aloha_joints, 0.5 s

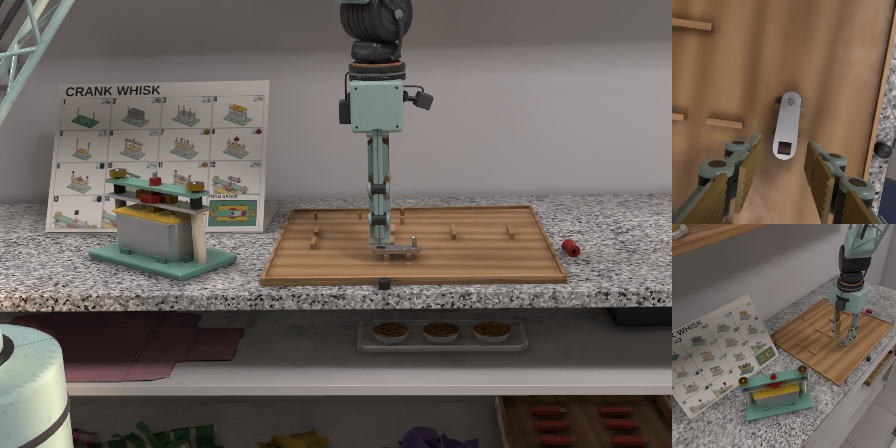R joints 88 32 109 0 39 42, 54 -713 66, 0 0 -100, -77 64 0, 48. Torso joints 49. Base. Camera -1131 209 492, 79 -55 -27, -58 -81 -3
[1.537, 0.564, 1.899, -0.001, 0.683, 0.729, 0.27, 0.049, 0.000, 0.000, 0.000]

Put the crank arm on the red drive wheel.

[1.540, 0.584, 1.916, 0.006, 0.641, 0.720, 0.27, 0.049, 0.000, 0.000, 0.000]
